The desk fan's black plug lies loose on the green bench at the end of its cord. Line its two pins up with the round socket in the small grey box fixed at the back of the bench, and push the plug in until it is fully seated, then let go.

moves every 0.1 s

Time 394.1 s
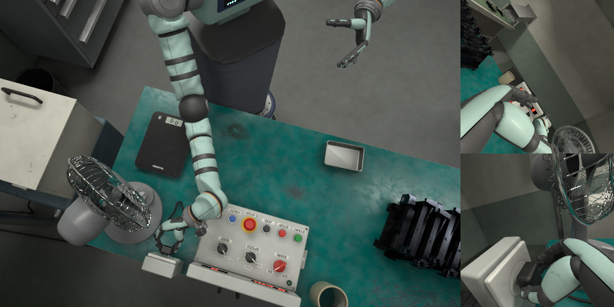C574 R454743247477552418404501528029t511517604i516559605m504559605e473719348 L565664365408489463467471590081t513510603i518411604m503411605e624713449

R497499493e503489492
R496499491e502487491
R495500490e502485490
R495500489e503485490
R495501491e503486491
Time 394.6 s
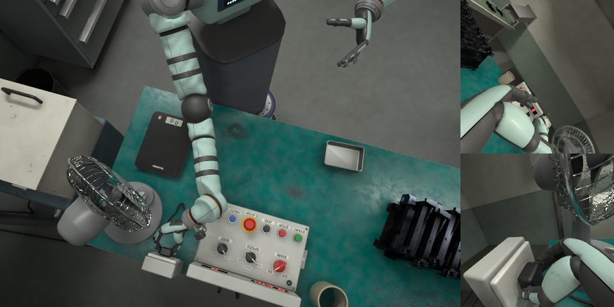C574 R453742245476553418404501528029t509517604i515559605m503559605e476715346 L565664366408489463467471590081t513510603i518411604m503411605e624713449

R496500492
hold
hold
R496501492
hold
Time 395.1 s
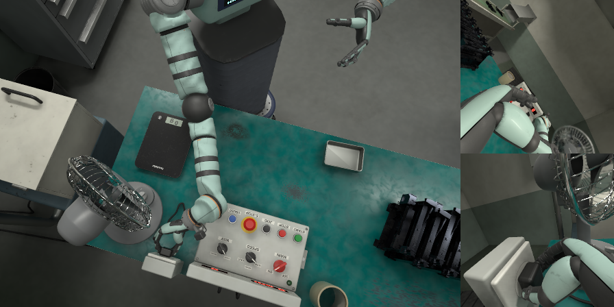C574 R453742245476553418404501528029t509517604i515559605m503560605e477714345 L565664366408489463467471590081t513510603i518411604m503411605e624713449

hold
R497501495
R497501499
R498501501
R499500502
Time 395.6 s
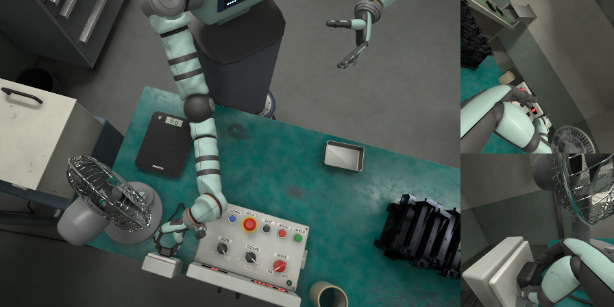C574 R454742245477552418404501528029t511517604i516559605m504559605e477716347 L565664365408489463467470590081t513510603i518411604m503411605e624713449

hold
hold
R499498501
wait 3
Rt505539483i501474490m500486495
Rt502518496i501489497m500494498
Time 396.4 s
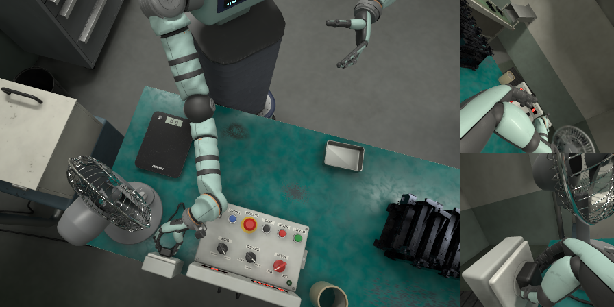C574 R454742245477552418404501528029t511517604i516559605m504560605e478717348 L565664365408489463467470590081t513510603i518411604m503411605e624713450

Rt500499500i500501500m500501500
Rt500499500i500501500
R499499501t500499500i500502500m500502500
Rt500499500i500502500m500502500
Rt500496499i500504500m500504500
Rt501491499i500510500m500510500
